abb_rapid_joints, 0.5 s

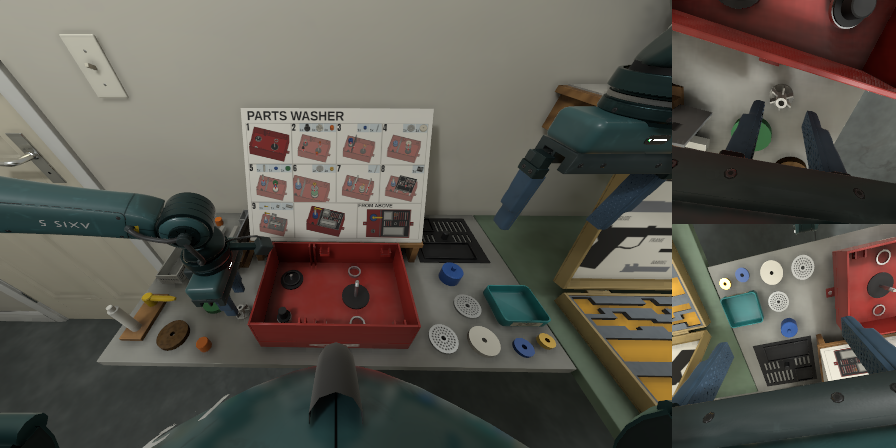R joints 129 66 -95 121 120 -107 59, 325 -269 297, 0 0 -100, 0 100 0, 110. L joints 112 52 -125 128 -90 68 -14, 348 202 65, 0 0 -100, -100 -5 0, 39. Torso joints 363. Base. Head 0 42. Camera 113 0 478, 74 0 -67, 0 -100 0
T_ROB_R: MoveAbsJ [128.8,65.8,-95.2,121.3,119.7,-107.0,59.1], vmax, fine, tool0;
T_ROB_R: g_MoveTo 110.0;
T_ROB_L: MoveAbsJ [112.2,51.6,-125.3,128.4,-90.1,67.7,-14.5], vmax, fine, tool0;
T_ROB_L: g_MoveTo 39.5;
Set_torso [363.2];
Set_base [0.0,0.0,0.0];
Set_head [0.0,42.1];

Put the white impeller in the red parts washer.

T_ROB_R: MoveAbsJ [128.7,65.9,-95.2,121.5,119.6,-106.9,59.1], vmax, fine, tool0;
T_ROB_L: MoveAbsJ [105.8,51.4,-124.9,126.5,-95.6,66.0,-13.8], vmax, fine, tool0;
T_ROB_L: g_MoveTo 44.5;
Set_torso [364.3];
Set_base [-0.2,0.1,0.0];
